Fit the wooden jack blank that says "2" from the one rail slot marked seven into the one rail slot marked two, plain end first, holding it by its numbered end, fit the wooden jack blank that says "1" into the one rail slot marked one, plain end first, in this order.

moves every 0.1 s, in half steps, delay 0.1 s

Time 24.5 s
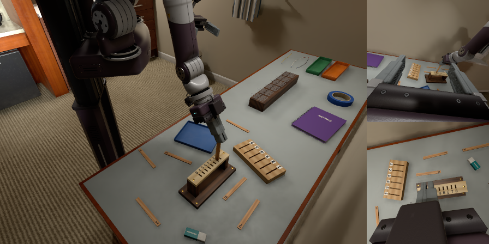C539 R530617370542581460430501429003e486504406 L523568468548512413415482450094e473496520

hold
R500500500
R500502500
hold
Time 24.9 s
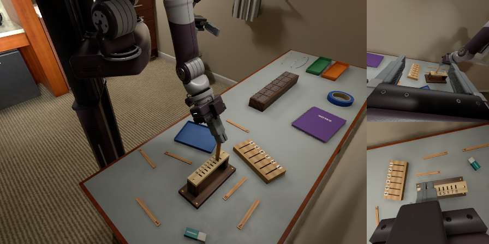C539 R530617370541582460430501429003e486505406 L523568468548512413415482450094e473496520

R497502501
R497504501
R497506501
R497512501
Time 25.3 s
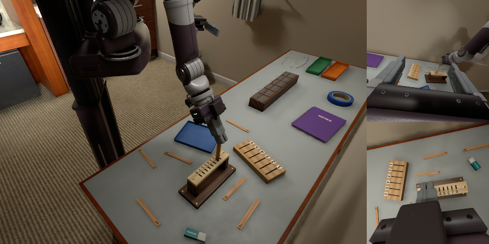C539 R530617370542581459430501429003e486505406 L523568469548512413415482450094e473496520

R499516502
R497522501
R501500498500500500500
R498500499
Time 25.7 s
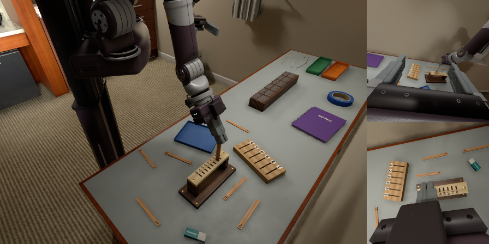C539 R530617370543580459430501429003e487506406 L523568469549512413415482450094e473496520

hold
hold
R497500503
hold
